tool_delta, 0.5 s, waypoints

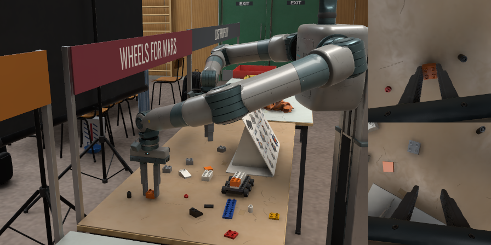R 105 522 1717, 0 100 0, -15 0 99, 51. L -122 600 1309, 0 100 0, -95 0 30, 31. Base. Camera 623, 0 26 97, 100 1 0

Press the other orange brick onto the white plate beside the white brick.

R500500500 L444421438500500501469 B500500500
